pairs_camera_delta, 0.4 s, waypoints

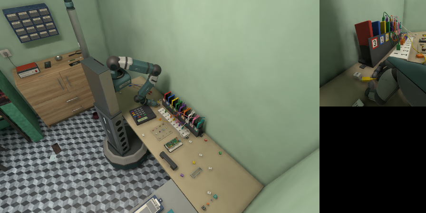R -27 -36 1755, 43 1 90, 81 43 -39, 5, tips 18 32 107, 18 61 108, 6 42 76. Base. Camera 1249, 1 -69 -73

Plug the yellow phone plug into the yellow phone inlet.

position x=+1 y=-2 z=+1 rotation rx=+0.3 ry=-0.5 rz=+0.1 grip=+7 thumb thumb_x=-1 thumb_y=-4 thumb_z=+0 index index_x=-1 index_y=+3 index_z=+0 middle middle_x=+0 middle_y=+2 middle_z=+4 | base forward=+0 left=+0 turn_left=+0.0
